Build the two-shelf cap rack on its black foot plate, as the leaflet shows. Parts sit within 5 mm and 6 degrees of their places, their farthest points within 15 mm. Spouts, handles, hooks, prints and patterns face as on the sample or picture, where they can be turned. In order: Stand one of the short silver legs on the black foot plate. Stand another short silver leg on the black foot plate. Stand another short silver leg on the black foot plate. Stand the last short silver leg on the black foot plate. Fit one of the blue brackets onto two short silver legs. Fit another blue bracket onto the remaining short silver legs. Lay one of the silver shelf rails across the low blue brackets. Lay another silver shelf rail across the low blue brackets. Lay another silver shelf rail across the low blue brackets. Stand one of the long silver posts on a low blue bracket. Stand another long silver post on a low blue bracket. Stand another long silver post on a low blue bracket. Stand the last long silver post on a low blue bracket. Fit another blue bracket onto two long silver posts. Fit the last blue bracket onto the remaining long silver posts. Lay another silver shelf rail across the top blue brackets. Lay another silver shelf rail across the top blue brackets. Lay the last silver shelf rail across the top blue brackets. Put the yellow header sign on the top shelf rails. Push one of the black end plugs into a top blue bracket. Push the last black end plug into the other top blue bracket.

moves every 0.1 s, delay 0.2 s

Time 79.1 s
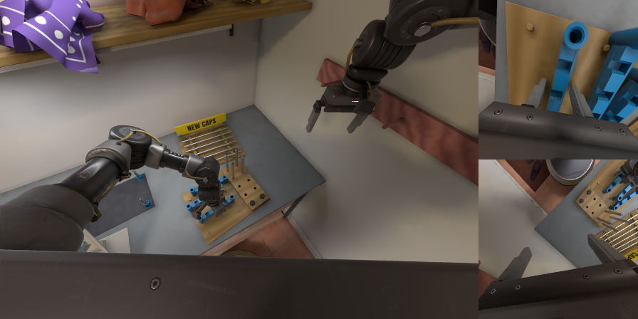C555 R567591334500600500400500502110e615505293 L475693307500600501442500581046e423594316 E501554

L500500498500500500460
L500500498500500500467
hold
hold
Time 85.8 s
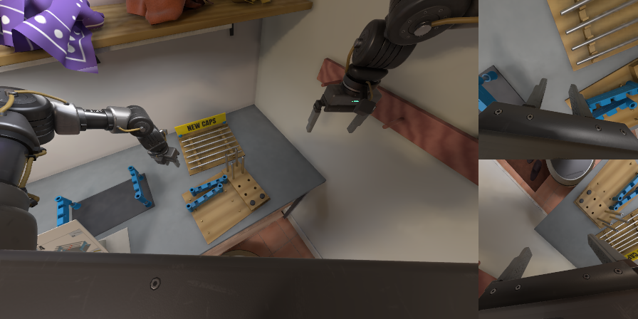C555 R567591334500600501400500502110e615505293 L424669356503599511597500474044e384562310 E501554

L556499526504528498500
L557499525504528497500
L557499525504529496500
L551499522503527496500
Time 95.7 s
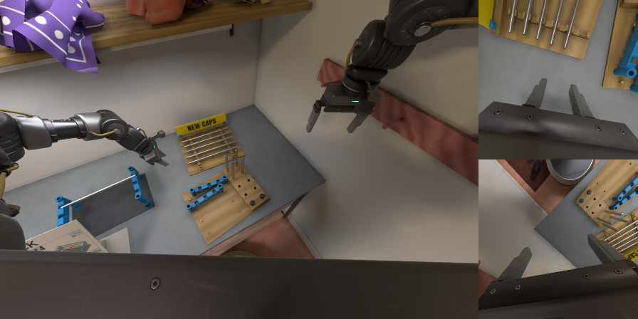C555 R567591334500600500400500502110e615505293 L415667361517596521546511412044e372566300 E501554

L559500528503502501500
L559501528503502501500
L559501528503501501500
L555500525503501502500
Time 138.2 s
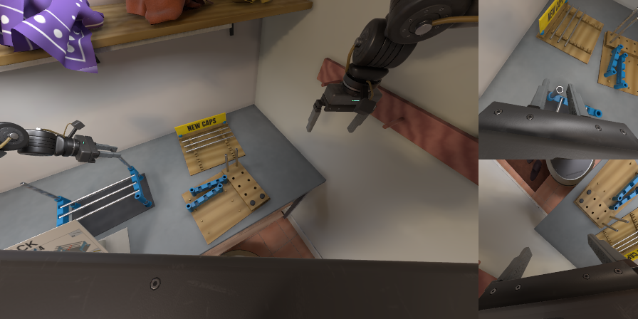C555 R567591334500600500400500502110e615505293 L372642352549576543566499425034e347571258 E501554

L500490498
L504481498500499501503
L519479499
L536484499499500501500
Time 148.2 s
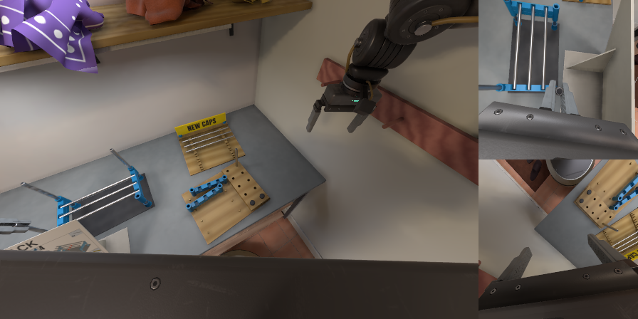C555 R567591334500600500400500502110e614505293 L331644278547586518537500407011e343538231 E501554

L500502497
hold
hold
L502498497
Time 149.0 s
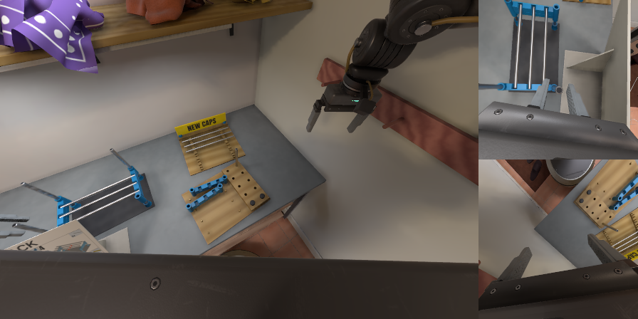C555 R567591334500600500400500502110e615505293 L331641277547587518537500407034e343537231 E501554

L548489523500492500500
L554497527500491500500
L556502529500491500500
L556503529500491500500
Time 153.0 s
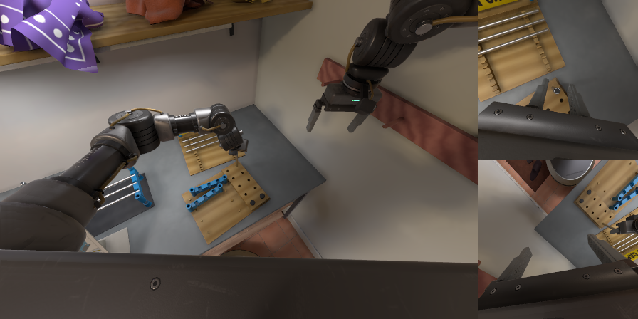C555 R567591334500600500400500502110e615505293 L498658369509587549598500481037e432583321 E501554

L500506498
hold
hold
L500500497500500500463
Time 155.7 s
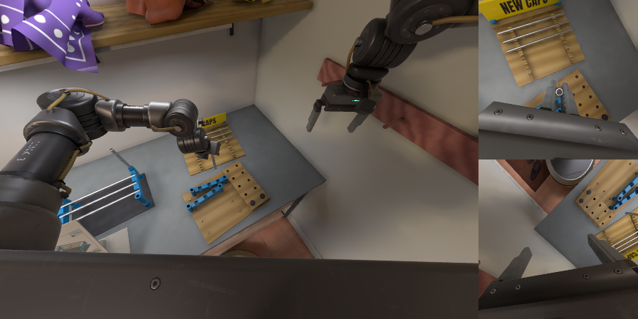C555 R567591334500600500400500502110e615505293 L468644355510586549598499482011e403566319 E501554

L444488471e446493466
L444488471e445493459
L444487471500499500500
L446487471
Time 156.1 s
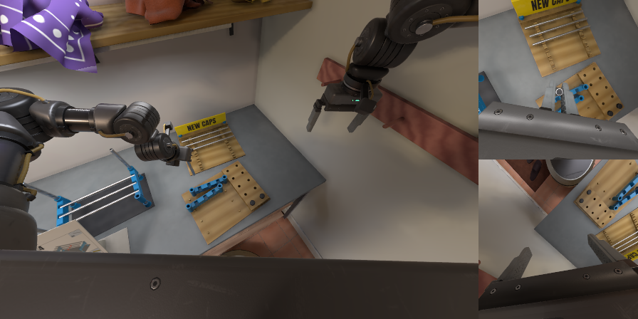C555 R567591334500600500400500502110e614505293 L445638343508587549599500484011e380561307 E501554

L451488474500499500500
L458490477500499501500
L469493483
L481496489
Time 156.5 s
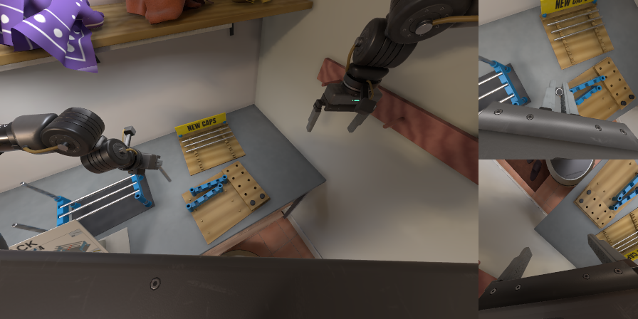C555 R567591334500600500400500502110e615505293 L422633332508587549599499485011e357558283 E501554

L491498494
hold
hold
hold
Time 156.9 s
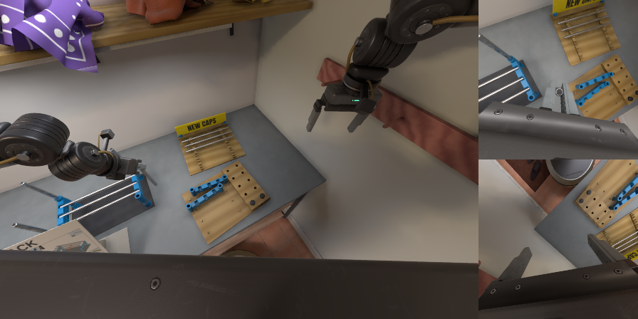C555 R567591334500600500400500502110e615505293 L412630327507587549599500485011e350558270 E501554

hold
hold
L489502493
L478503488
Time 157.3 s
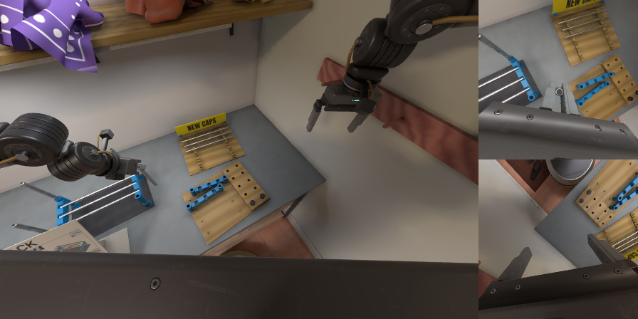C555 R567591334500600500400500502110e615505293 L412630327507587549599500485011e350557270 E501554

L468504483
L463505480
L464508481500499499500
L472511485
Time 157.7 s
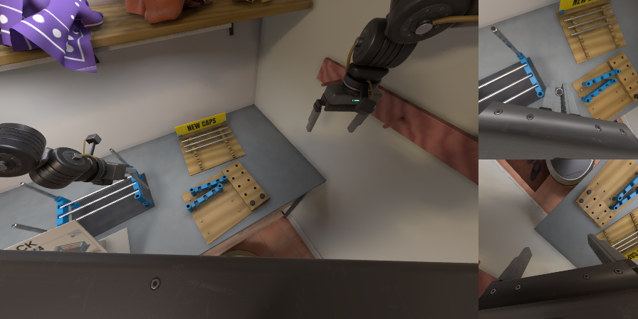C555 R567591334500600500400500502110e615505292 L402632322507587549599500485011e345558257 E501554

L485515491
L496517497
L500517499
L500517499
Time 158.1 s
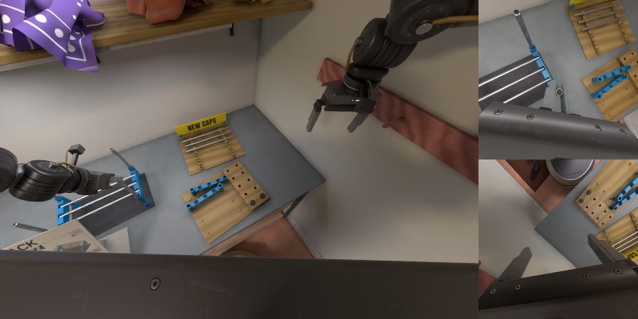C555 R567591335500600501400500502110e615505293 L392637317507587549599499486011e342557240 E501554

L499517498
L499516498
hold
L500504499
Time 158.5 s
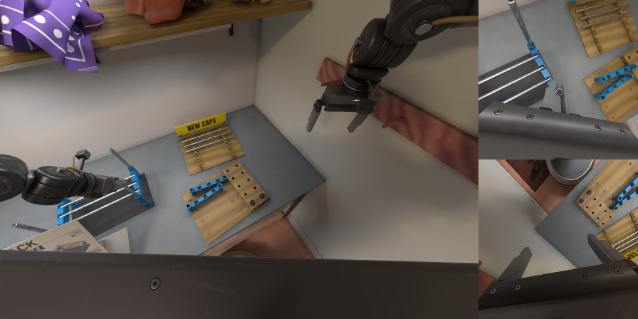C555 R567591335500600501400500502110e614505293 L391642318507587549599500486011e342558241 E501554

L500502499
hold
hold
L500500498
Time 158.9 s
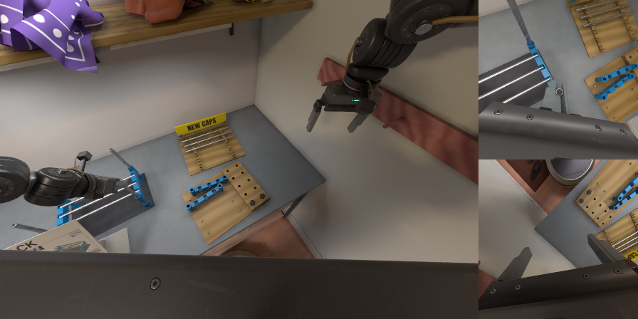C555 R567591334500600500400500502110e615505293 L392643317507587549599499486011e342559240 E501554

hold
hold
hold
L500501498500500500523
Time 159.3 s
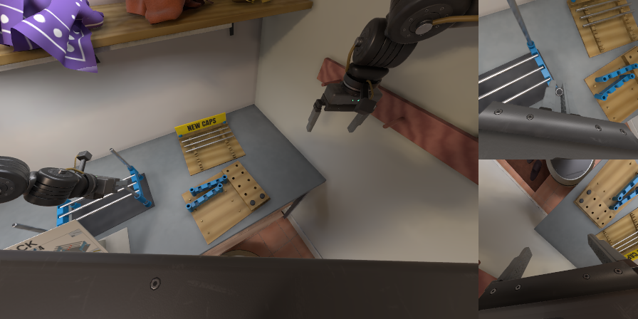C555 R567591334500600500400500502110e615505293 L392643317507587549599499486011e342559240 E501554

hold
hold
L500501499
L500500499
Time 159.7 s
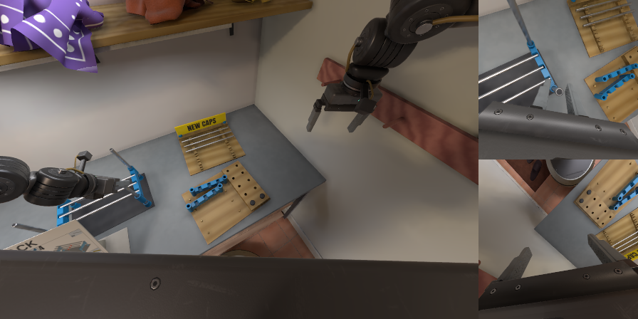C555 R567591334500600501400500502110e615505293 L392643317507587549599499486034e342559241 E501554

L500491499
L501480499500500500518
L508481510497491500500
L517491523493480500500
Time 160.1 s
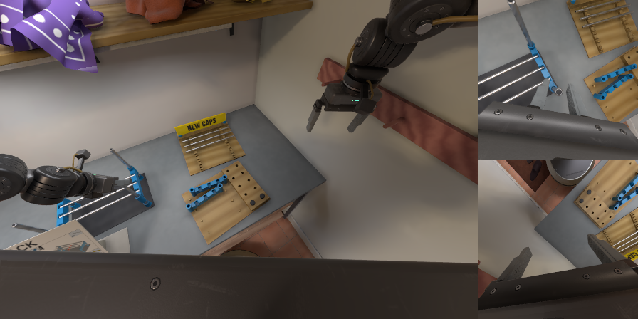C555 R567591334500600500400500502110e615505293 L392640317507587549599499486034e342558240 E501554

L524504534490472499500
L529515539489467499500e548502612
L533521534488464498500e558494604
L534520526489464497500e562489585
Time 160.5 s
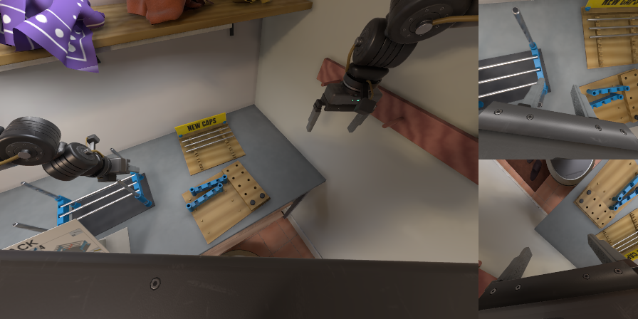C555 R567591335500600501400500502110e615505293 L399638328496592540598497517052e348560264 E501554

Re492503508 L534519518490465496500e559487567
Re492503508 L535520513491465494500e556488553
L535521508492465492500e548496540
L536521504493465491500e537508527
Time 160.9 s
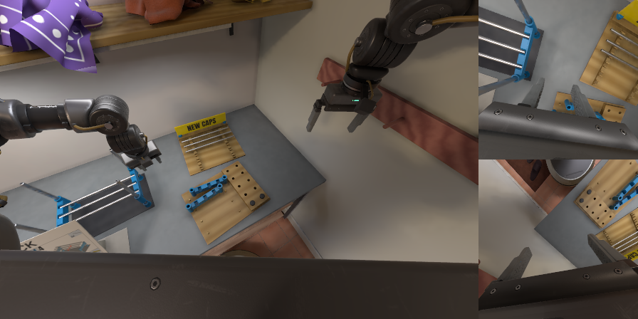C555 R567591334500600500400500502110e614505292 L411646338486597521580499560052e370555298 E501554

L538521498495465490500e530519520
L539521492496465489500e520523512
L539520486497465488500
L540520481499465488500
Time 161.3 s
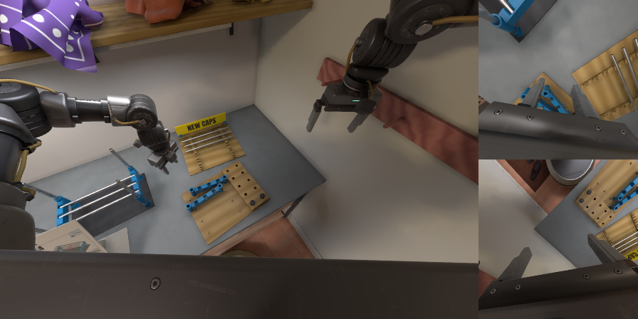C555 R567591334500600500400500502110e614505292 L429656341494600503533499594052e385557310 E501554

L541520476501465488500e504536497
L540520472502465488500e502537494
L538519471503467489500e504532495
L535517470503470490500
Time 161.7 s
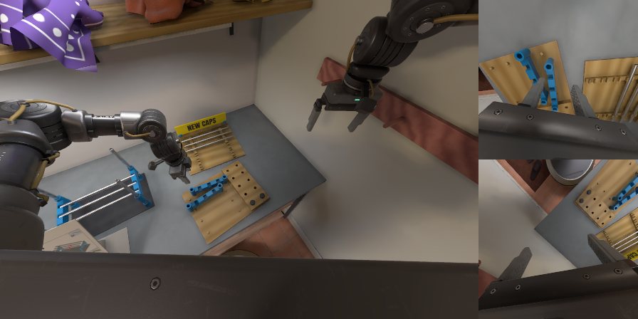C555 R567590334500600501400500502110e614505293 L444663335509600502488499599052e386569310 E501554

L528513475503477492500
L519509482502484495500
L510505490501491497500
hold
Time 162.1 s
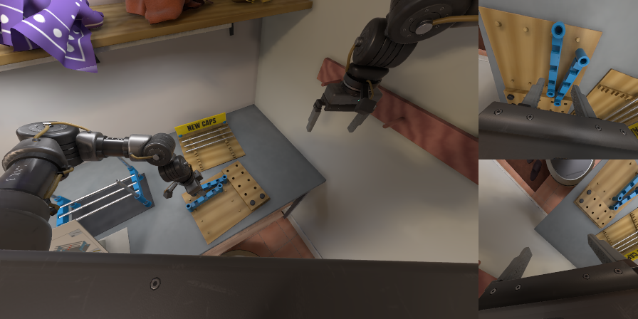C555 R567591334500600500400500502110e614505293 L459670323520597513447500585052e387582308 E501554

hold
L500500498
L500501498500501501493
L500508498
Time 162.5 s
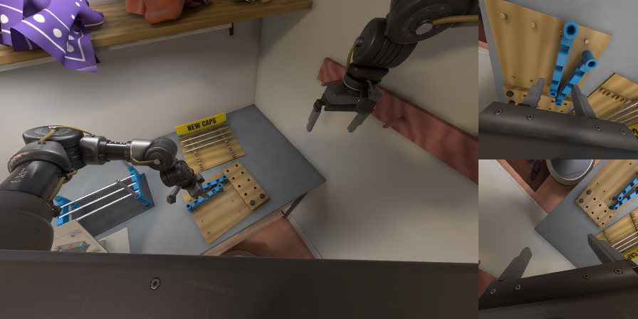C555 R567591334500600500400500502110e615505292 L462671321521597515440501580052e388584307 E501554

L500517498
L500526498
L500532498501500500500
L499532498
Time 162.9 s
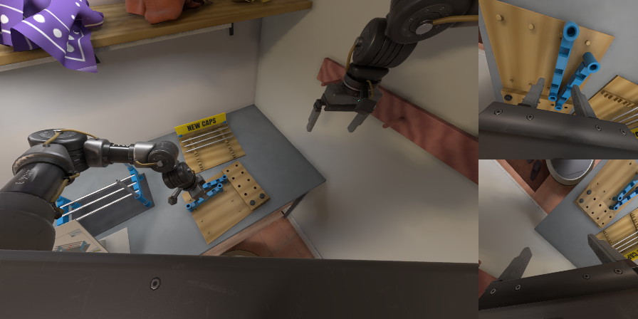C555 R567591334500600500400500502110e614505293 L461676321520597515441500581052e389586307 E501554

L499528498
L500522498e507510499
L500517499
L500510499
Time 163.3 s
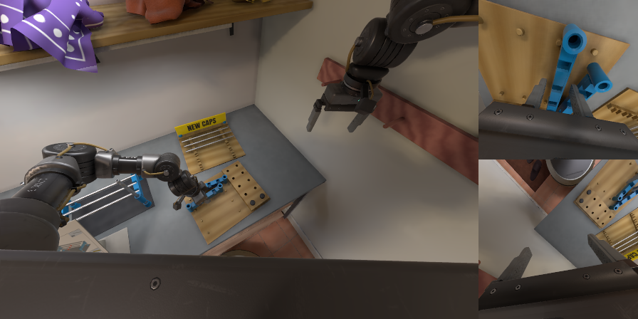C555 R567591334500600500400500502110e615505293 L462688321520597515441500581045e390595303 E501554

hold
hold
L500500498500500500460
L500500499500500500460
L501500499500500500460
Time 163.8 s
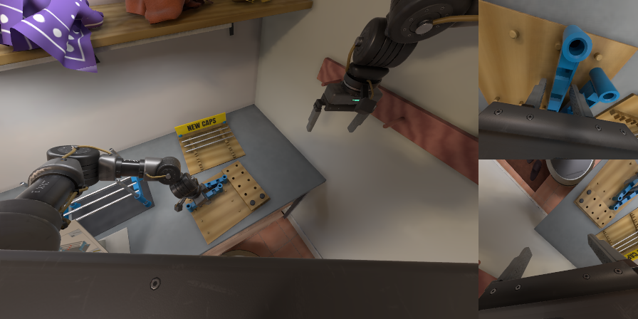C555 R567591334500600500400500502110e615505293 L461693321521597516441500581045e390597302 E501554

L501501499500500500466
hold
hold
hold
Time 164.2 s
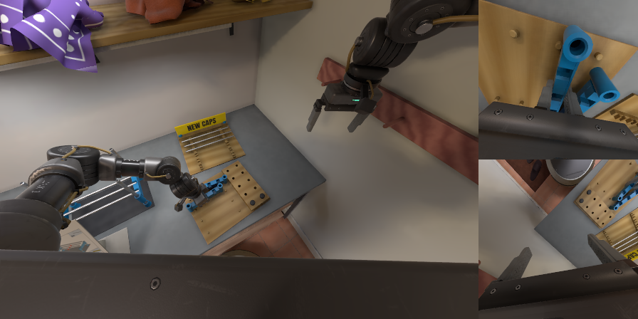C555 R567591334500600500400500502110e614505293 L462692321521597515441500581021e390597302 E501554

hold
L500489498
L499477499
L494464501500499501500
L487456502500498501500
L474453505500496500500e479462502
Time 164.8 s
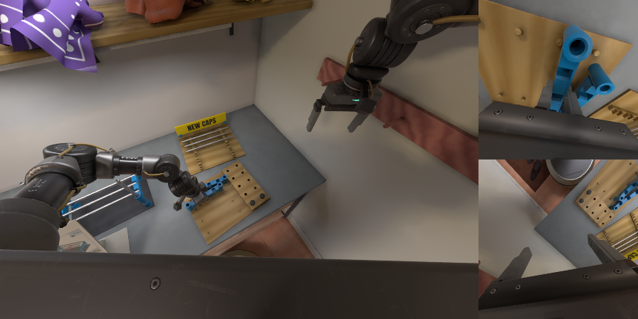C555 R567591334500600500400500502110e615505292 L462688321521597516441500581021e389594303 E501554

L461453507500495500500
L453454508500493500500
L451456508499492500500
L451456507499491500500
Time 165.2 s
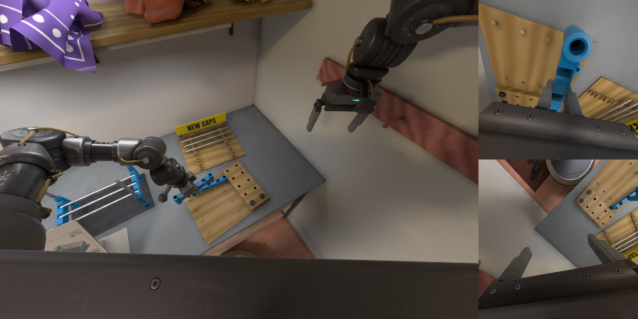C555 R567591334500600500400500502110e614505292 L453670323520597517437499578021e379580302 E501554

L452455506500491501500
L453455505500490501500
L453455504500489500500
L452455502500488500500
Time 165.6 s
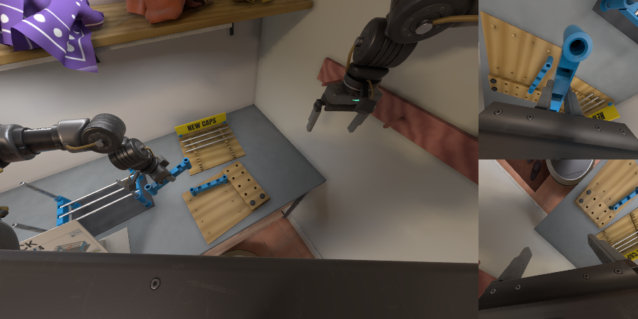C555 R567591334500600500400500502110e615505293 L430648327517597519427500569021e363565290 E501554

Re492504509 L450458500500487500500e484477473
L444476497500483500500
L437493495500479501500
L434502491500477501500
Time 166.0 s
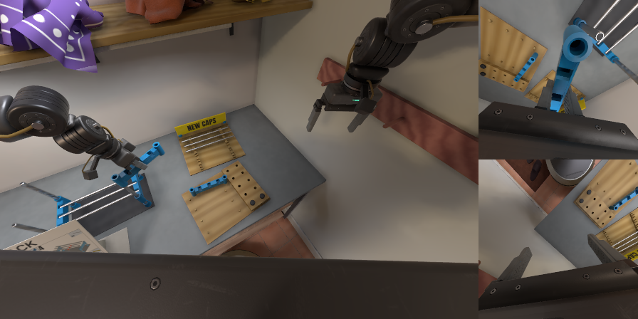C555 R567591334500600500400500502110e615505293 L409629328514597522416500555021e352554273 E501554

L433501489500475500500
L434500486500473500500
L434499483500472501500
L436499479500470501500
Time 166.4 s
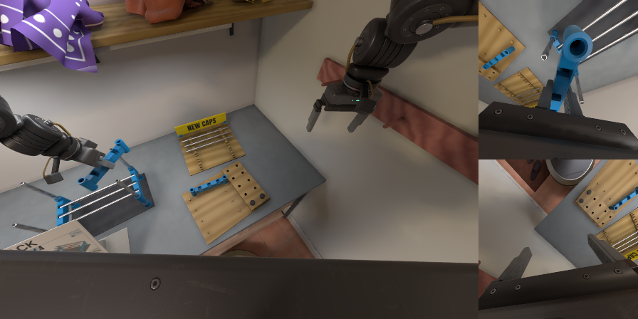C555 R567591334500600500400500502110e615505293 L381627325506597525403500524021e344554254 E501554

L437499476500469501500
L441499476500470501500
L447499478500472501500
L461500483500479501500
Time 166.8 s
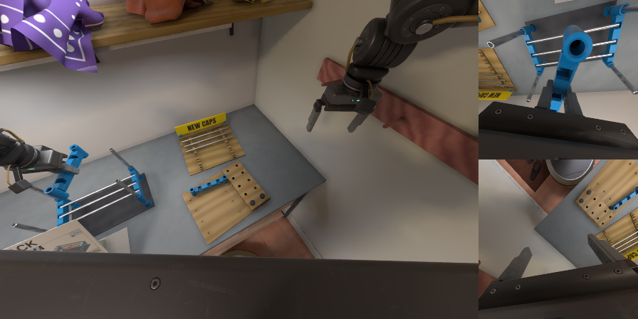C555 R567591334500600500400500502110e615505293 L353627317495597525402500480021e342555238 E501554

L476500488500487501500
L489500494500494500500
L498500498500498500500
hold
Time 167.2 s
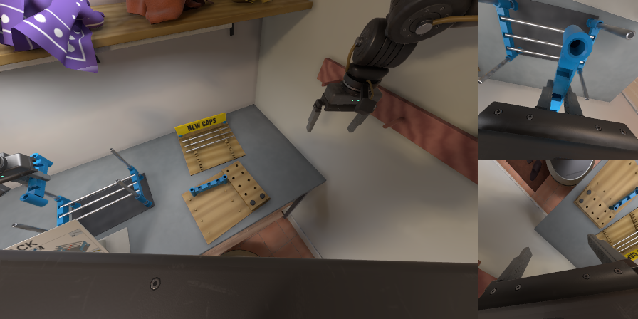C555 R567591334500600501400500502110e615505293 L336626310487597522413500450021e342555231 E501554

hold
hold
hold
hold
L501501499
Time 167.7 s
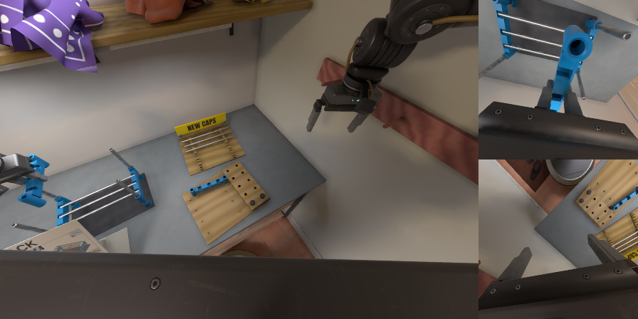C555 R567591334500600500400500502110e615505293 L335626310487597521414499448021e341555231 E501554

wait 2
L500500499
hold
L495501494
L487501487
L479502480500500499500
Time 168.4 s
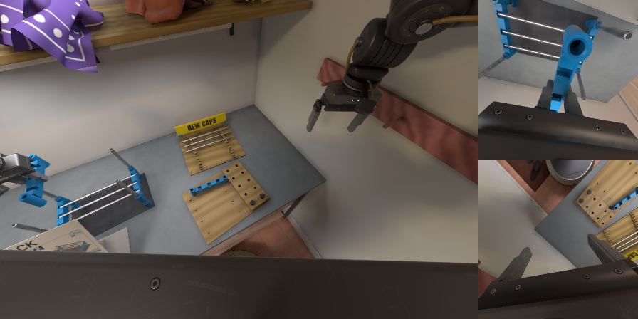C555 R567591334500600500400500502110e615505293 L335626310487597521414500449021e341555231 E501554

L472502473499500499500e500504497
L470503472499500499500
L473504474499499499500
L481506481e500496506
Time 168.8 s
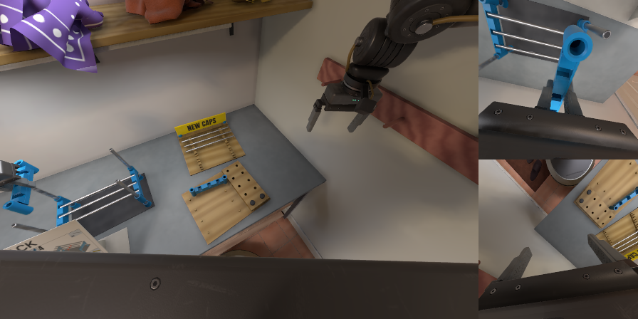C555 R567590334500600500400500502110e614505292 L326627303488597521414500449021e341555225 E501554

L491509491499500500500e499495512
L497510497e499495516
L500509498
L501506499
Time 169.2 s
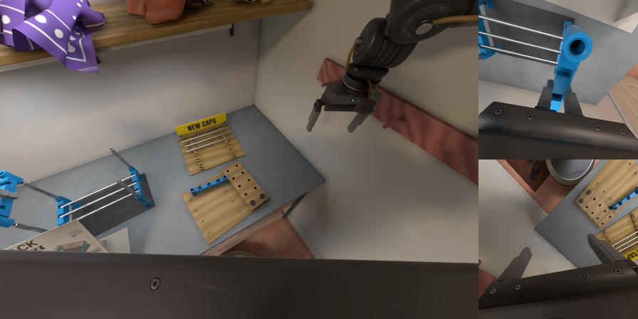C555 R567591335500600501400500502110e615505293 L318630295489597519414501448021e342555220 E501554

L500504499501500500500
L499504499502500501500
L499506499503500502500
L500506499
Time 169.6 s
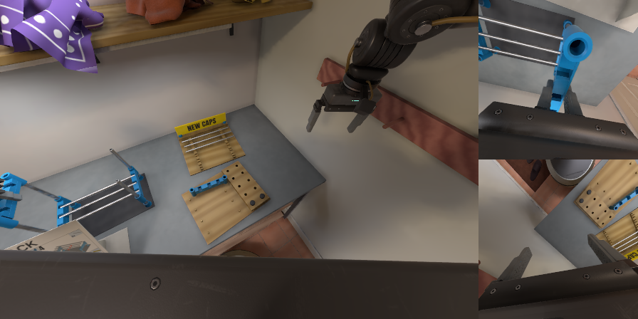C555 R567591334500600500400500502110e615505293 L318632295489597520414500448021e342554220 E501554

hold
hold
hold
hold
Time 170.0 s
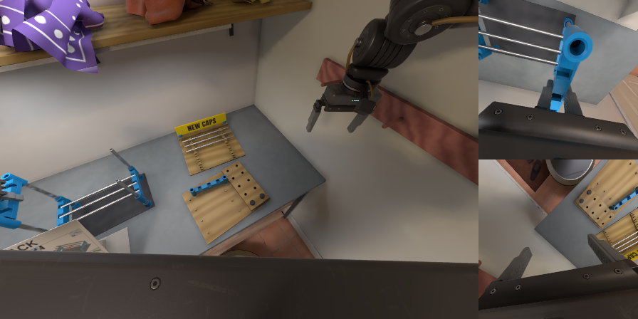C555 R567591335500600501400500502110e614505293 L318633295487597522414500448021e342554219 E501554

L500507498
L499512497501499501500
L499515497
L498518497
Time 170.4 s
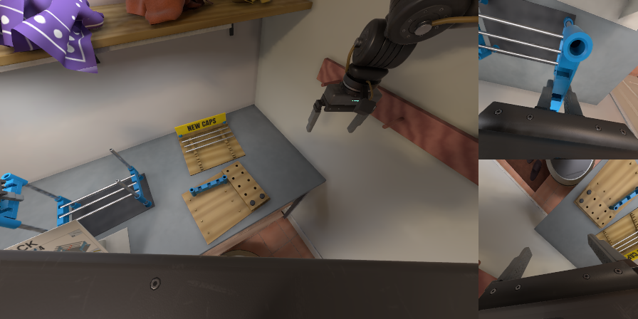C555 R567591334500600500400500502110e614505293 L318634295487597522414500448021e342554219 E501554

L496518498
L496516498
L498509498
L500502498
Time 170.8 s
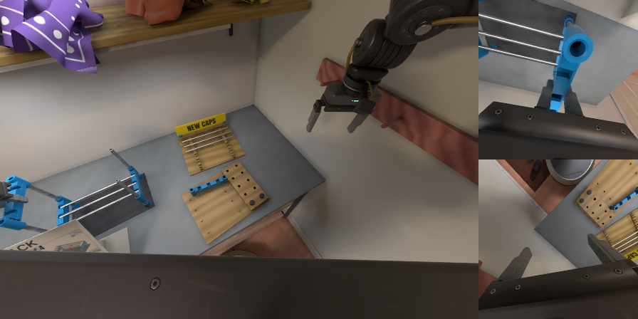C555 R567591335500600501400500502110e614505293 L317637295486596523415500448021e341554219 E501554

L501500498
hold
hold
hold
